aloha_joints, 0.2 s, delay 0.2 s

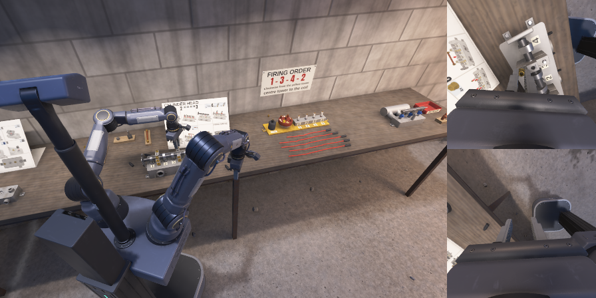R joints 29 11 9 105 -24 59 -100, 382 -388 185, 0 0 -100, -100 -1 0, 40. L joints 6 66 59 75 -68 87 -32, 533 10 143, 0 0 -100, -100 1 0, 12. Torso joints 576. Base. Camera -348 -550 1037, 70 22 -68, 28 -96 -2
[0.099, 1.154, 1.035, 1.304, -1.186, 1.514, -0.558, 0.11, 0.511, 0.184, 0.156, 1.834, -0.414, 1.036, -1.742, 0.36, 0.576, 0.000, 0.000, 0.000]

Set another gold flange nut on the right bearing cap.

[0.113, 1.172, 1.066, 1.304, -1.213, 1.531, -0.958, 0.25, 0.512, 0.186, 0.156, 1.835, -0.415, 1.034, -1.741, 0.36, 0.576, 0.000, 0.000, 0.001]
